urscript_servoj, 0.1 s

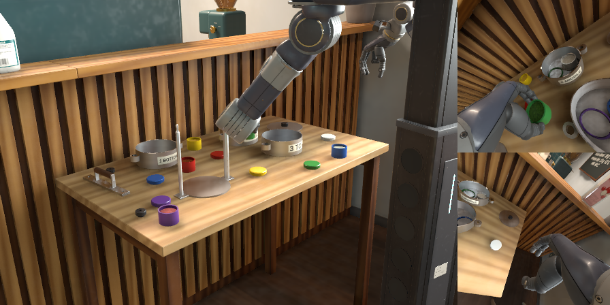R joints 77 42 -54 125 45 -103 10, 401 -319 255, 0 0 -100, 100 0 0, 53, tips 15 13 124, 24 81 125, 6 81 125, -10 40 66, -22 39 59. L joints 35 40 -79 97 5 -91 68, 509 135 104, -1 1 -100, -93 -38 0, 45, tips 15 -16 124, 24 -77 125, 6 -77 125, -10 -42 56, -22 -42 51. Torso joints 622. Base. Camera -805 948 579, 82 -46 -34, -50 -87 -2
servoj([1.3412, 0.7284, -0.9408, 2.1881, 0.7880, -1.7916, 0.1796]) # right
rq_move(114) # right
set_thumb([0.015, 0.013, 0.124]) # right
set_index([0.024, 0.081, 0.125]) # right
set_middle([0.006, 0.081, 0.125]) # right
set_ring([-0.010, 0.040, 0.066]) # right
set_little([-0.022, 0.039, 0.059]) # right
servoj([0.6170, 0.7029, -1.3724, 1.6984, 0.0951, -1.5842, 1.1924]) # left
rq_move(134) # left
set_thumb([0.015, -0.016, 0.124]) # left
set_index([0.024, -0.077, 0.125]) # left
set_middle([0.006, -0.077, 0.125]) # left
set_ring([-0.010, -0.042, 0.056]) # left
set_little([-0.022, -0.042, 0.051]) # left
set_torso([0.622])
set_base([0.000, 0.000, 0.0000])

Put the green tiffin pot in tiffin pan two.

servoj([1.3439, 0.7253, -0.9425, 2.1887, 0.7869, -1.7903, 0.1773]) # right
rq_move(115) # right
set_middle([0.006, 0.080, 0.125]) # right
servoj([0.4870, 0.8334, -1.2745, 1.4978, 0.2208, -1.4310, 1.0910]) # left
rq_move(174) # left
set_thumb([0.016, -0.033, 0.121]) # left
set_index([0.023, -0.067, 0.124]) # left
set_middle([0.006, -0.068, 0.123]) # left
set_ring([-0.011, -0.042, 0.056]) # left
set_little([-0.021, -0.041, 0.051]) # left
set_base([0.000, 0.000, -0.0003])
